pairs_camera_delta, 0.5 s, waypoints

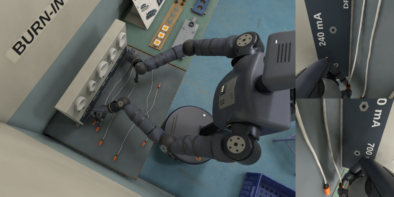R -89 -293 1234, 26 -51 82, -94 -33 10, 0, tips 15 35 124, 16 57 126, 6 44 70, -10 40 62, -21 39 56. L -302 127 1069, -46 82 33, 84 52 -13, 0, tips 14 -35 124, 16 -57 126, 6 -44 71, -10 -40 63, -21 -39 57. Base. Camera 1105, 6 -33 -94

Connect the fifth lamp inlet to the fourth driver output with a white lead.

R: position x=+26 y=+5 z=-36 rotation rx=+2.9 ry=+5.7 rz=-19.7 grip=-1 thumb thumb_x=+1 thumb_y=+6 thumb_z=-2 index index_x=+1 index_y=-6 index_z=-2 middle middle_x=+0 middle_y=+0 middle_z=-4 ring ring_x=+0 ring_y=+1 ring_z=-3 little little_x=+0 little_y=+1 little_z=-2 | L: position x=+47 y=-35 z=-12 rotation rx=-5.0 ry=+9.0 rz=+14.8 grip=+1 thumb thumb_x=+1 thumb_y=-12 thumb_z=-4 index index_x=+2 index_y=+12 index_z=-5 middle middle_x=+0 middle_y=+0 middle_z=-6 ring ring_x=+0 ring_y=-1 ring_z=-5 little little_x=+0 little_y=-1 little_z=-3 | base forward=+0 left=+0 turn_left=+0.0
